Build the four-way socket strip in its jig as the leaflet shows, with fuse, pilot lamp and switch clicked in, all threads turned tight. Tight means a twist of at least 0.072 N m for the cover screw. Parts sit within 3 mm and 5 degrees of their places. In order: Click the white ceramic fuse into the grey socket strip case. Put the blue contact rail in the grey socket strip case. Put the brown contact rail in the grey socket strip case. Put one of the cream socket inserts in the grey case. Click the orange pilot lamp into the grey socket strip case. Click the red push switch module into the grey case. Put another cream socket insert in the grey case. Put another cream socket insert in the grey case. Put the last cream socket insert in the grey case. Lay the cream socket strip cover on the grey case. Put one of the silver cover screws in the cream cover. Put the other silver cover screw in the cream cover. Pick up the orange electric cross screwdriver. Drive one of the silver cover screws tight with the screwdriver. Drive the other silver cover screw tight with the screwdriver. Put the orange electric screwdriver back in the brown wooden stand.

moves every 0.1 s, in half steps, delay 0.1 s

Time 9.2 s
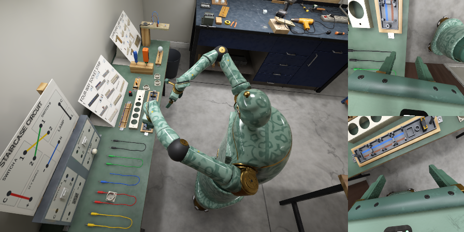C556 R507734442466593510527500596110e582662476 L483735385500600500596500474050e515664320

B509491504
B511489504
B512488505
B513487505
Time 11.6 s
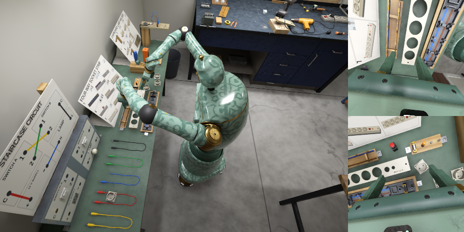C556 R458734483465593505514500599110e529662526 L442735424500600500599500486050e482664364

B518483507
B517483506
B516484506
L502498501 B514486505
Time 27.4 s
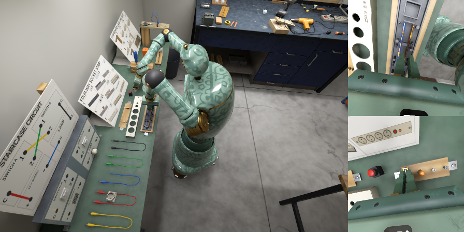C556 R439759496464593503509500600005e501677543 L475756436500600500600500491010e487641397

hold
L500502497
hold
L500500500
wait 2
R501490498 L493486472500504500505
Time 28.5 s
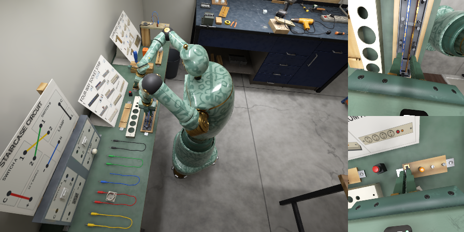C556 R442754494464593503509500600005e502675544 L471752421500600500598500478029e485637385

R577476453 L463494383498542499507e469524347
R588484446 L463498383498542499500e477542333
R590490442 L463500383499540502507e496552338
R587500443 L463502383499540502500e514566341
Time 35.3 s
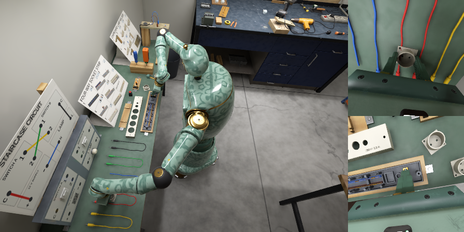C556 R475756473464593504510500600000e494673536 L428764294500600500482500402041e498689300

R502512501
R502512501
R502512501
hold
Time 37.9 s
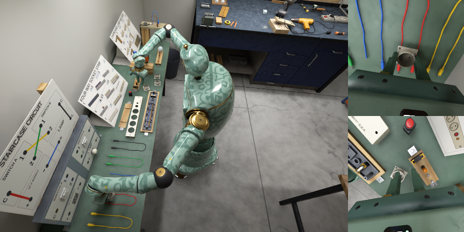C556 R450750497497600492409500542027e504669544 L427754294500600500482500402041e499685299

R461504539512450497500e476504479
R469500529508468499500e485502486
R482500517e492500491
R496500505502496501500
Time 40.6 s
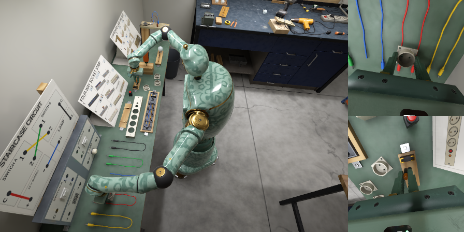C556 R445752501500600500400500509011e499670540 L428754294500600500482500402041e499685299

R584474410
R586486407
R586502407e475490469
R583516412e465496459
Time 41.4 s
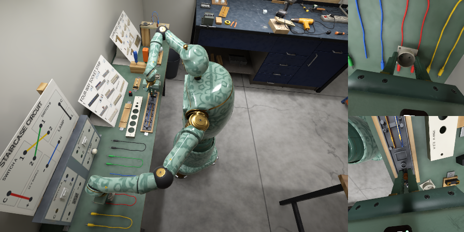C556 R476752468500600500400500509011e492667530 L428754294500600500482500402041e499685299

R503500500
hold
hold
hold
R501504498
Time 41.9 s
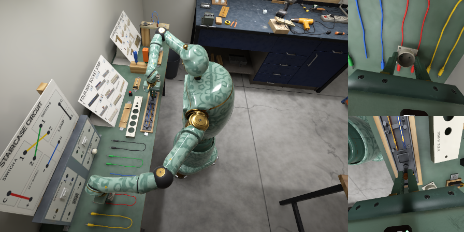C556 R476753467500600500400500510011e492667530 L428754294500600500482500402041e499685299

R501508498
R500514500
R500518500
R502520501
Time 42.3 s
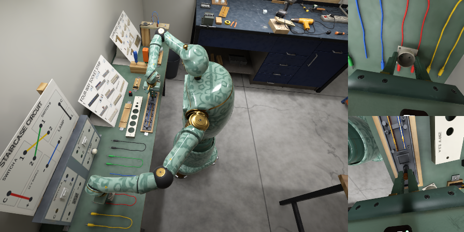C556 R476755467500600500400500509011e491669530 L428754294500600500482500402041e499685299

R502518501
hold
hold
R502512501
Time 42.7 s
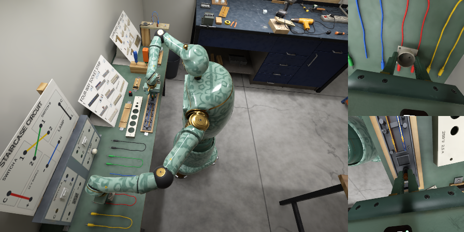C556 R476758467500600500400500509011e490670529 L428754294500600500482500402041e499685299

R502518501
R502520501
R502516501
R502502501
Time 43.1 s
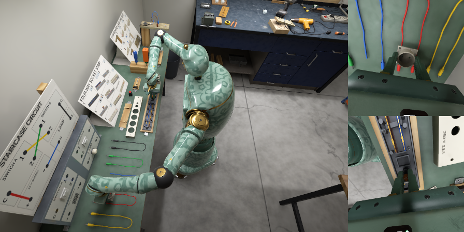C556 R476759467500600500400500510011e490671529 L428754294500600500482500402041e499685299

R502492501
R502490501
hold
hold
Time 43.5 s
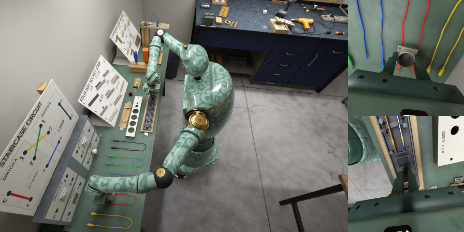C556 R476758467500600500400500509011e490670530 L428754294500600500482500402041e499685299

hold
R500500500
R500504500
hold
R503500500500500500513
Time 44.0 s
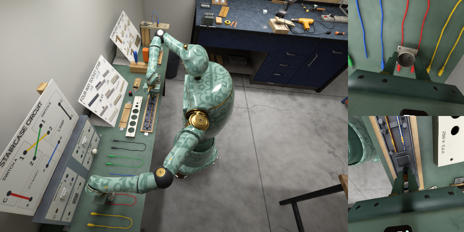C556 R476758467500600500400500509011e490671529 L428754294500600500482500402041e499685299

R503500500
hold
hold
R500496500
R500484500
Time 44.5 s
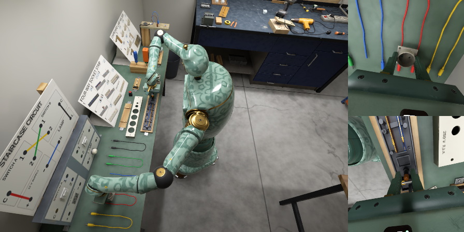C556 R476758467500600500400500509024e490671529 L428754294500600500482500402041e499685299

R502474501
R502472501
R501474498
R501484498
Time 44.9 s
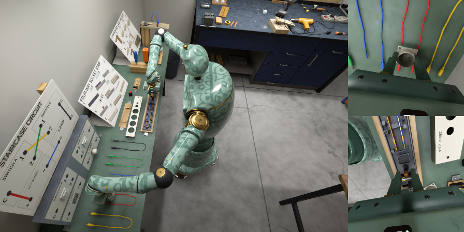C556 R476754467500600500400500510024e491668530 L428754294500600500482500402041e499685299

hold
R502500501
hold
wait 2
R481488506500498500505
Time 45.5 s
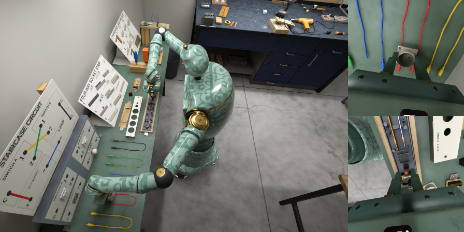C556 R476752467500600500400500509024e492667530 L428754294500600500482500402041e499685299

R457476511500494500513
R431480516500492500500
R410492520500488500509
R401500523500486500500
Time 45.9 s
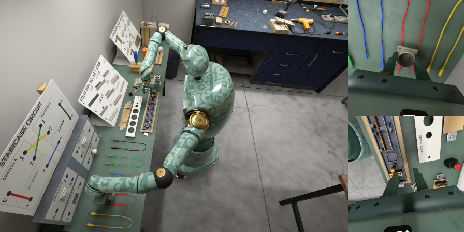C556 R465749470501600500400501504046e492666530 L428754294500600500482500402041e499685299

R398504524500486503500
R402508522500488503500
R407508521500488503500
R427508518502490501500
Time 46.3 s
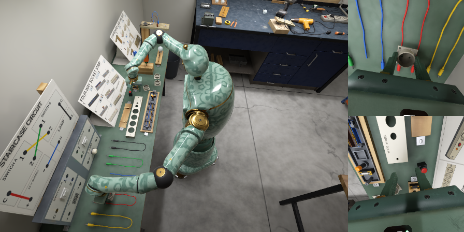C556 R442750475501600500400501494046e488669525 L428754294500600500482500402041e499685299

R449506512502494501503
R474502505
R493500502
hold
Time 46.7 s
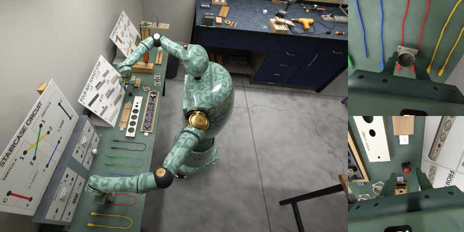C556 R433751477500600500400501490049e484672520 L428754294500600500482500402041e499685299

hold
hold
hold
R500518503
R499536504
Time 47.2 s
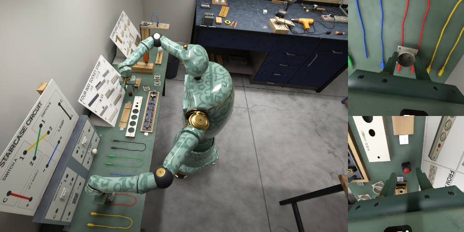C556 R433751477500600501400500490049e484672520 L428754294500600500482500402041e499685299

R499544504
R500540500
R501532498
R503522500499502502500
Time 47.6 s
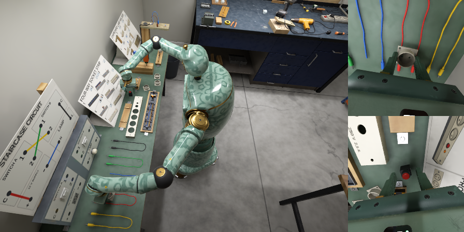C556 R432760478500600501400500490049e483677520 L428754294500600500482500402041e499685299

R502510501
hold
hold
R500498500500500500460
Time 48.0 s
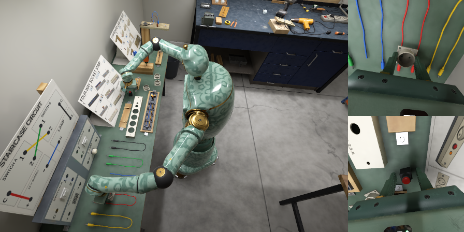C556 R433763478500600500400500491049e483679520 L428754294500600500482500402041e499685299

R500498500500500500460
R501498498500500500465
Re500494497
hold
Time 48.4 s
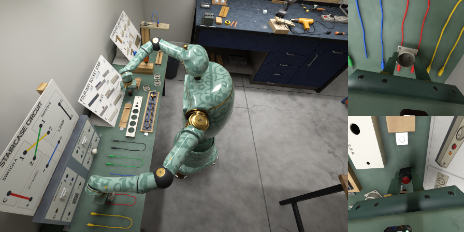C556 R432763478500600500400500491025e483679520 L428754294500600500482500402041e499685299

hold
hold
R502490501
R504478501
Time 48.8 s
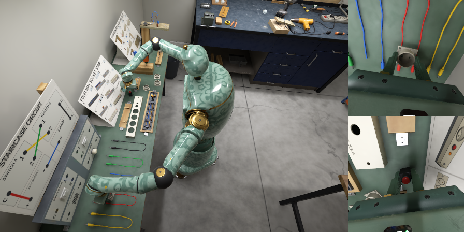C556 R432763477500600500400500491025e483678520 L428754294500600500482500402041e499685299

R516464495
R531454488500502500500
R556448479500508500500
R575446469500510497500
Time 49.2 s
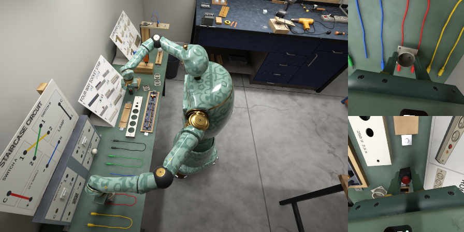C556 R436756476499600500400499492025e485673522 L428754294500600500482500402041e499685299

R588450466500510497500
R595458463501510498500
R597472460500510500500
R597488460498512499500
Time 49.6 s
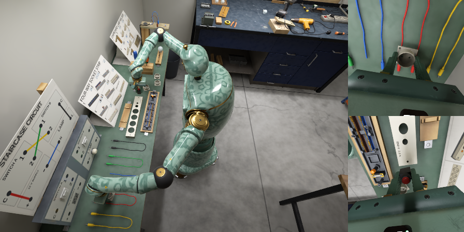C556 R454745469499600500400499500025e490665526 L428754294500600500482500402041e499685299

R588520466500512497500e494500491
R571548471500510497500
R546556482
R520546493500502500500
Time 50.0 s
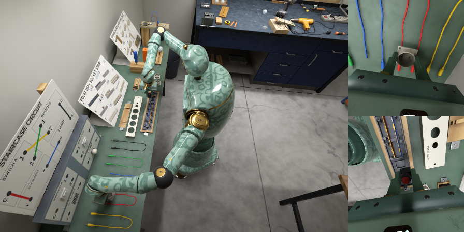C556 R473749461500600501400500508025e489664524 L428754294500600500482500402041e499685299

R507526498500502500500
R503508500
hold
hold
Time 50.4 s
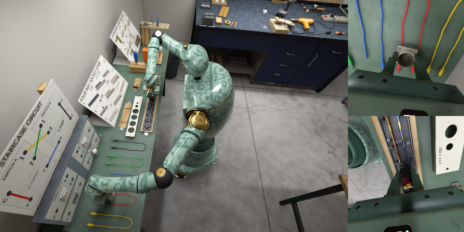C556 R475756460500600501400500510025e487669523 L428754294500600500482500402041e499685299

R500502500
R499506502
R500512503
R502518501
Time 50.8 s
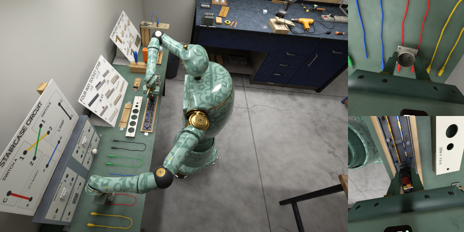C556 R475756460500600501400500510025e486669523 L428754294500600500482500402041e499685299

R502518501
R502514501
hold
R500508500
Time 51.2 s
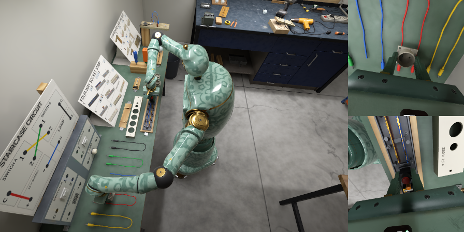C556 R475759460500600500400500510025e486671523 L428754294500600500482500402041e499685299

hold
hold
R502512501
R502518501
hold
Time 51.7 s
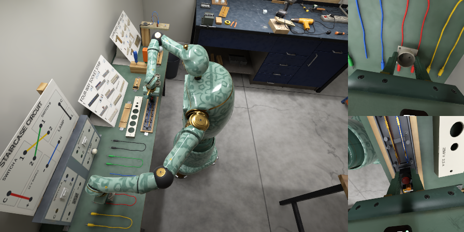C556 R475760460500600500400500510025e486671523 L428754294500600500482500402041e499685299

hold
R500500500
R502492501
R503490500
hold
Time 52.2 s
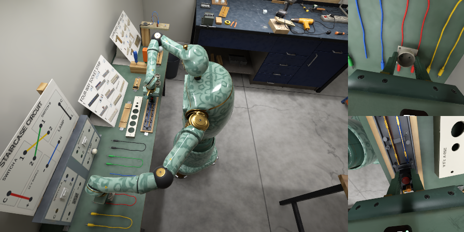C556 R475760460500600501400500510025e486672523 L427754294500600500482500402041e499685299

hold
R500498500
hold
R500502500
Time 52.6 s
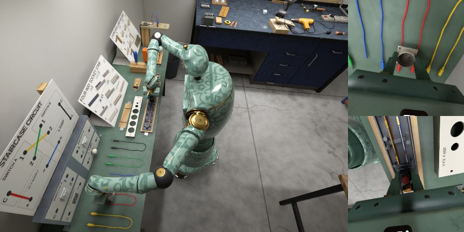C556 R475760460500600501400500510025e486671523 L428754294500600500482500402041e499685299

R500506500
hold
R503500500500500500511
hold
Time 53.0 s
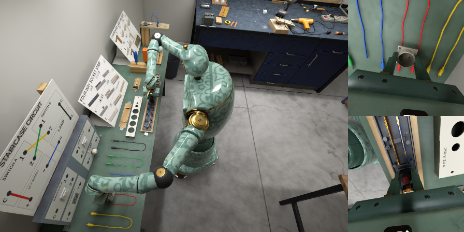C556 R475760460500600500400500509025e485672523 L428754294500600500482500402041e499685299

hold
R500500500
R500498500
R502482501
R502464501
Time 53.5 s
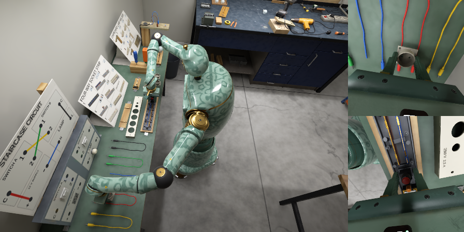C556 R475760460500600501400500509036e485672522 L428754294500600500482500402041e499685299

R500460500
R500468500
R500482500
R502494501
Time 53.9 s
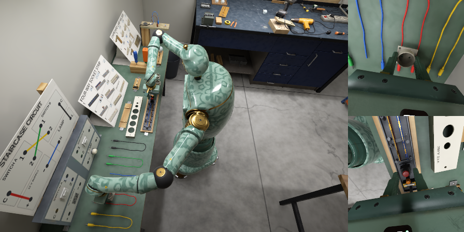C556 R475753460500600500400500509036e487667524 L428754294500600500482500402041e499685299

hold
hold
R497484510500514500505 L512494531500504500500
R492470524499530502513 L523490562500512500500
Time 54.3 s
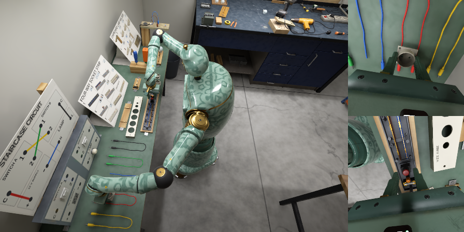C556 R475752461500600500401500511038e488667524 L428754295500600500482500402041e499685299

R484476545499548502500 L533486589500526500500
R479490562500564500509 L540486607500540500500
R474502568500572500500e534506545 L543486614501546498500
R473510570500572500508 L543486617501546498500
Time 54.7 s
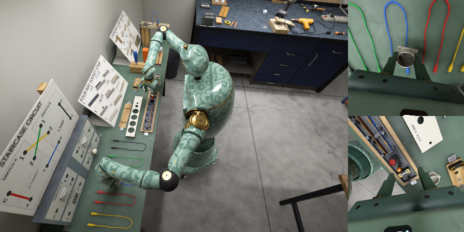C556 R471748471500600500413500550058e494666533 L436751316499600499460499408041e504684296

R476514569500572500500 L545488618501546498500
R476518569502572501500 L545488618501546498500e483488510
R476520567502570501500 L543488617501546498500e472480517
R477522561502566501500 L543488617501546498500
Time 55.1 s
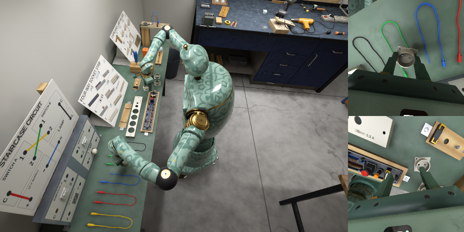C556 R465751487500600500453500589066e501670542 L445749341499600499431499428041e503683297

R482520551502550501500 L545490618501548498500
R486514539500530500500 L545492618503548500500
R493506520500514500500 L543494617503546500500
L543494617501546498500
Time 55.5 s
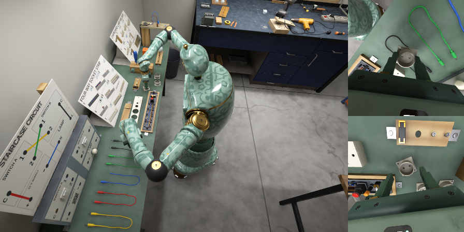C556 R462756497500600500485500599066e506674547 L455747367499600499410499457041e493679304

L545496618501546498500
L545498618501546498500
L543504617500546500500
L541512610502542501500e443496600
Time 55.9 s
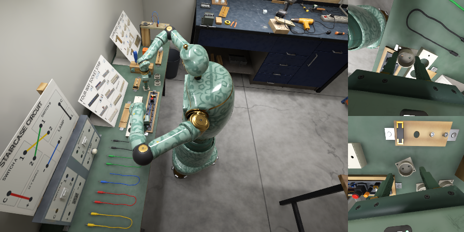C556 R462755497500600500486500599066e506674547 L464747393500600499400500490041e478676320

L533520587503530500500
L523524559503516500500
L513516530
hold
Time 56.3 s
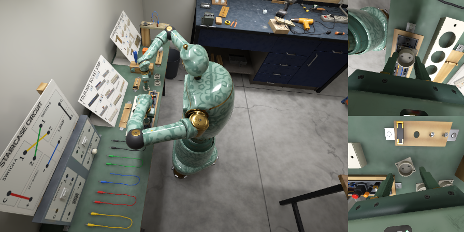C556 R461755497500600500485500599066e506674547 L470751409500600499400500509041e468677338

hold
hold
R502522501 L500502503
R503542500500502500500 L502508504
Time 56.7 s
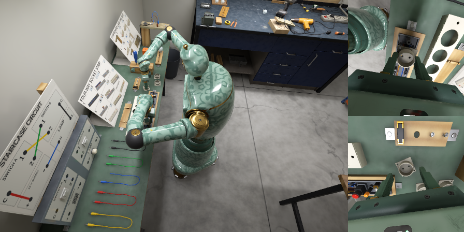C556 R461756497500600500485500599066e506674547 L471752409500600500400500509041e468678339

R501540498 L502516501
R500526500 L501520498
R500512500 L503522500
L502518501
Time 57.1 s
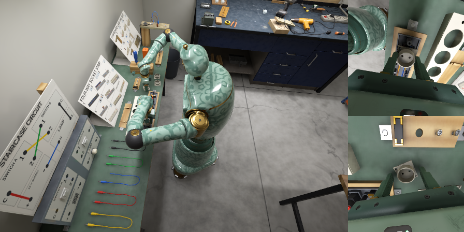C556 R462764497500600500486500599066e504678546 L471755410500600500400500509041e467680340

R503500500 L500510500
hold
hold
R500500500500500500460
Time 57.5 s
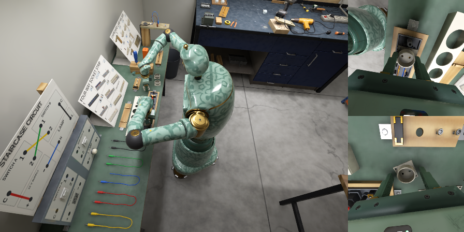C556 R462764497500600500486500599066e504679546 L471757410500600500400500509041e467682340

R500500500500500500460
R500498500500500500460
R500498500500500500490
R500498500500500500490
R500500500500500500490
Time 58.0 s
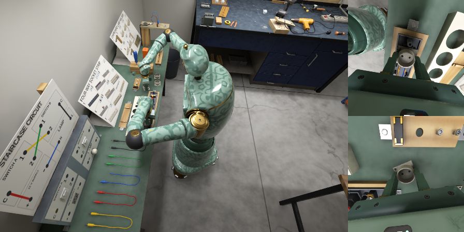C556 R462764497500600500486500599041e504679546 L471757410500600500400500509041e467682340

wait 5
L501504498500500500511
hold
hold
hold
